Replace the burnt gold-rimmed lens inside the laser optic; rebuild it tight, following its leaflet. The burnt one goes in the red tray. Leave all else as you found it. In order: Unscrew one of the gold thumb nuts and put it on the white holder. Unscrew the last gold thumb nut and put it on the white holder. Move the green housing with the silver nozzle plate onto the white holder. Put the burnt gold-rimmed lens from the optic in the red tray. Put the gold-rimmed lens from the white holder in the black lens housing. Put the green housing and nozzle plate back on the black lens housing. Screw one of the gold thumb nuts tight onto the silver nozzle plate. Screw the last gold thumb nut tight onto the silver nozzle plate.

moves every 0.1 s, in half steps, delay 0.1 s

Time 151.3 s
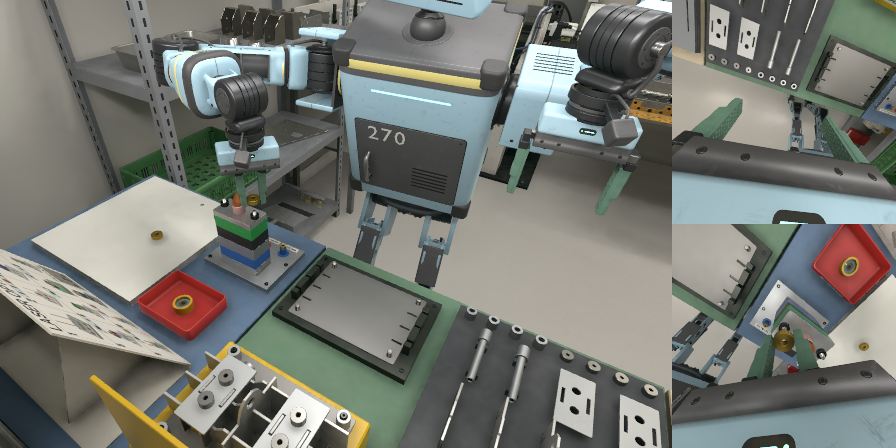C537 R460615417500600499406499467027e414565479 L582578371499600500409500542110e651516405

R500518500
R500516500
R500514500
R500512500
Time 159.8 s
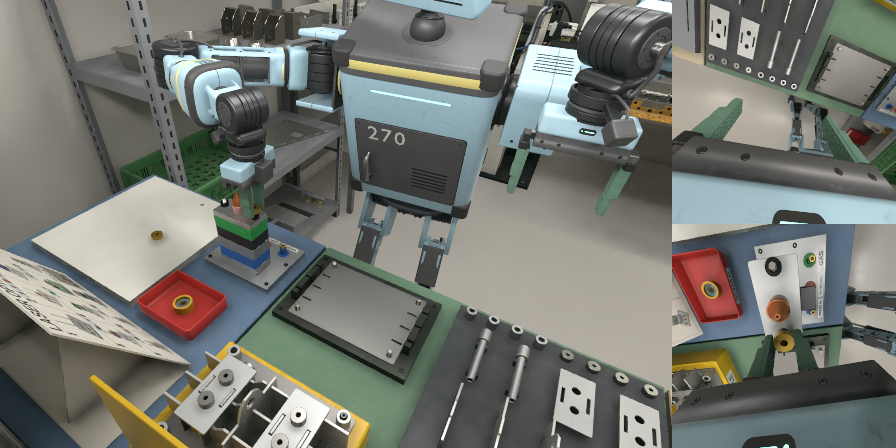C537 R460621417499600500552501585026e414565478 L582578371499600500409500542110e651516405

R500500500500606500500
R500500500500606500500e501496498
R500500500500606500500
R501500498500606500500
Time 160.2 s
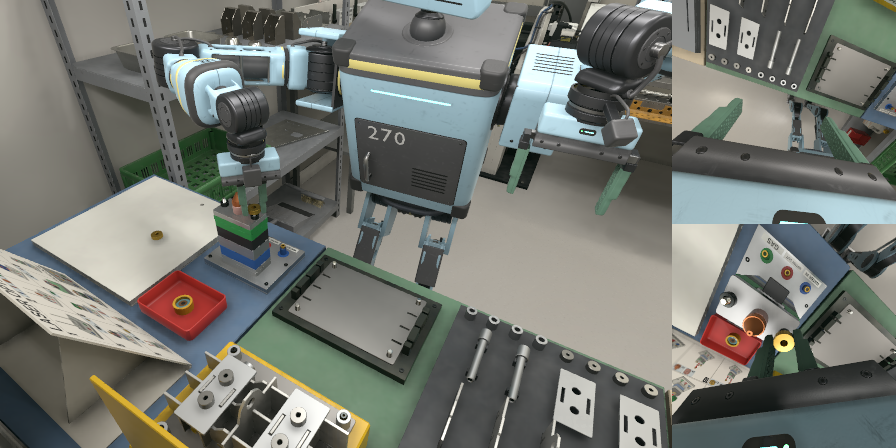C537 R460621417499600500598501522026e414565478 L582578371500600500409500542110e651516405

R501500498500606500500e501494498
R500500500500606500500
R500500500500608500500
R500500500500608500500e501496498
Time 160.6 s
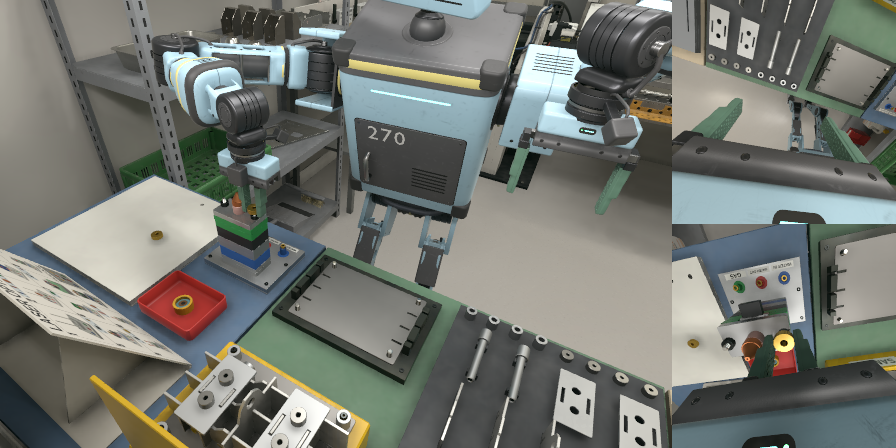C537 R460621417499600500583501444026e414564478 L582578371499600500409500542110e651516405

R500500500500606500500
R500500500500606500500
R500500500500606500500e503490500
R500500500500606500500
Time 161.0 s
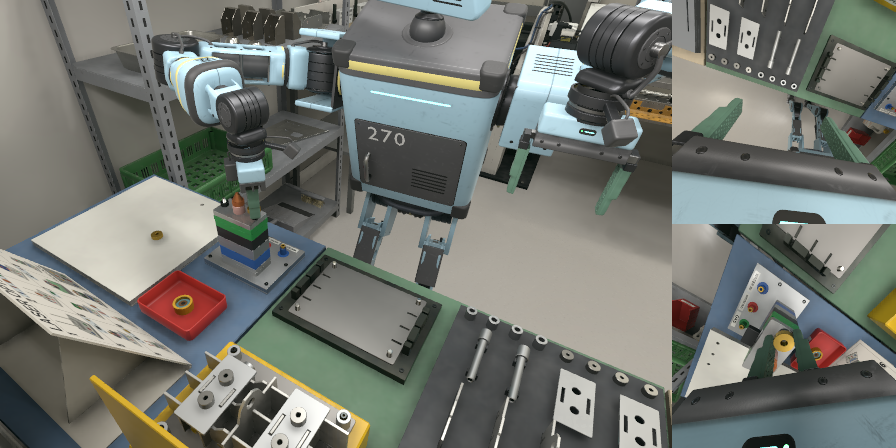C537 R460621417499600500517500401026e414563478 L582578371499600500409500542110e651516405

R500500500500598500500
R500500500500562500500
R500500500500522500500
hold
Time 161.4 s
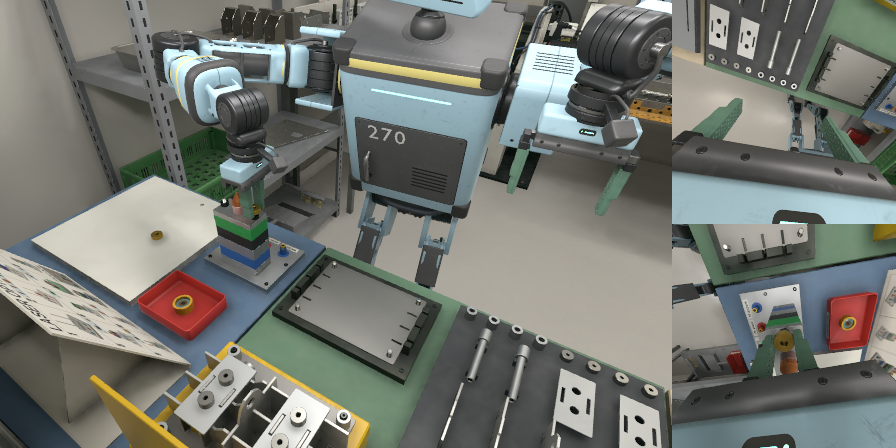C537 R460621417499600500453499412026e414562478 L582579371500600500409500542110e651516405

hold
R500500500500456500510
R500500500500410500506
R500500500500394500500e501498498
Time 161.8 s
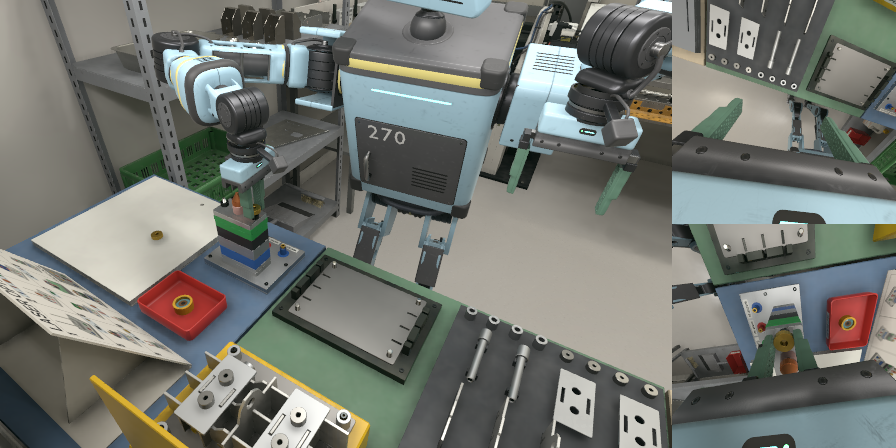C537 R460621417499600500463500407030e414563478 L582578371499600500409500542110e651516405

R500500500500394500500
R501500498500394500500
R500502500500394500500
R500500500500394500500e499498502
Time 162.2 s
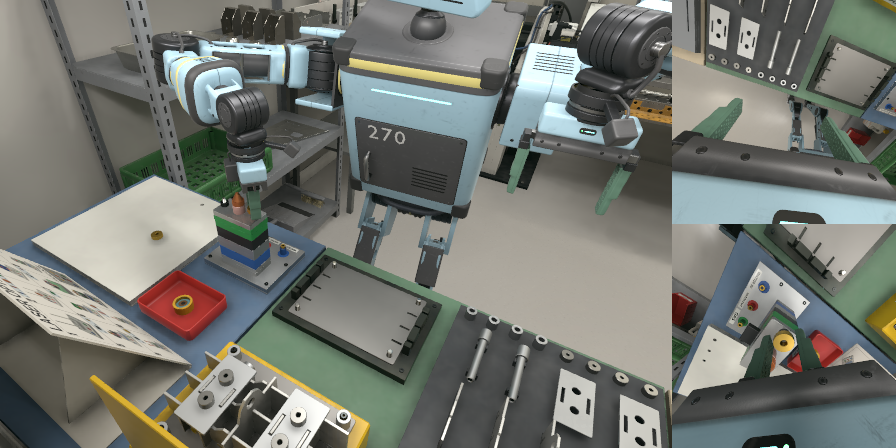C537 R460621417499600500542500409032e414563478 L582578371499600500409500542110e651516405

R500500500500394500500
R500500500500394500500
R500500500500394500500
R500500500500394500500
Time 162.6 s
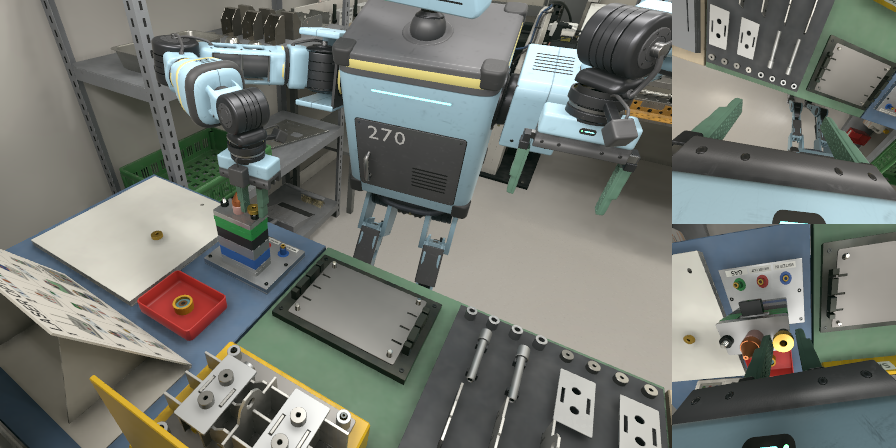C537 R460621417499600500595501467032e414564478 L582578371499600500409500542110e651516405

R500500500500394500500e499498502
R500500500500394500500
R500498500500394500500
R500500500501394498500
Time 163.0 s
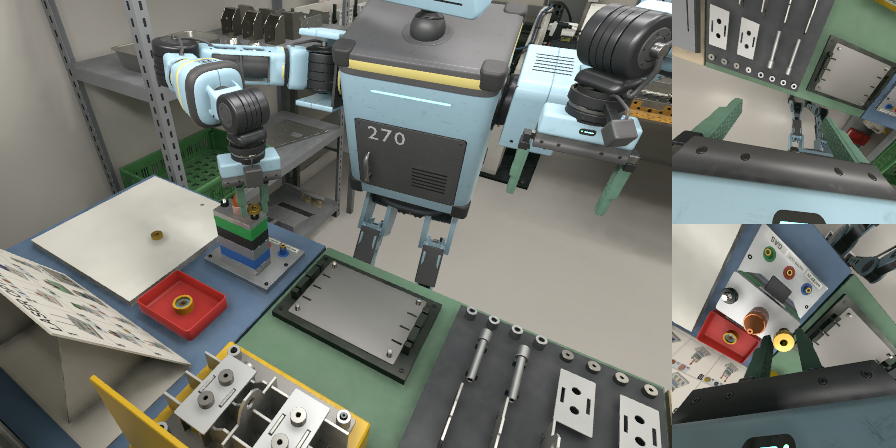C537 R460621417499600500589501546032e414565478 L582578371499600500409500542110e651516405

R500502500501394498500e500500500
R500500500500394500500
R500498500500394500500
R500500500500394500500
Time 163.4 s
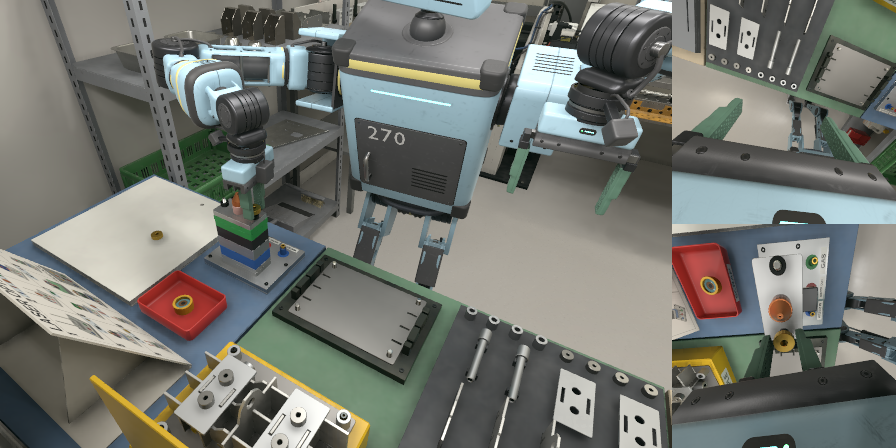C537 R460621417499600500528500596032e414565478 L582578371499600500409500542110e651516405

R500500500500394500500e499500502
R500500500500394500500
R500500500501394498500
R500502500501394498500e500502500
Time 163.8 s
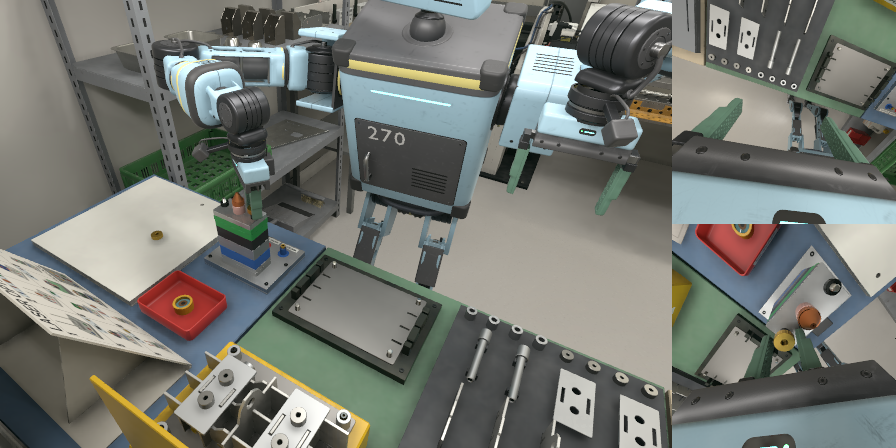C537 R460621417499600500450500587032e414566478 L582578371499600500409500542110e651516405

R500500500500394500500
R500498500500394500500
R500500500500394500500e500500500
R498500499500394500500
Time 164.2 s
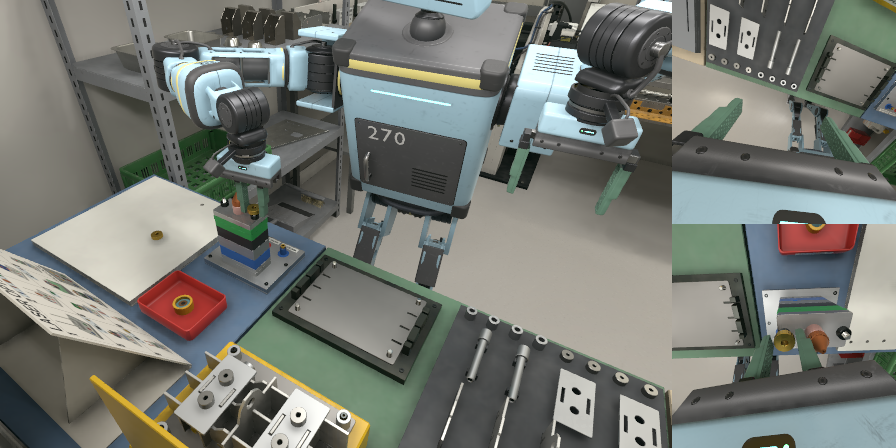C537 R460621417499600500403499524032e414567478 L582578371499600500409500542110e651516405

R500500500500402500500
R500502500500440500500
R500500500500486500468
R500500500500542500500
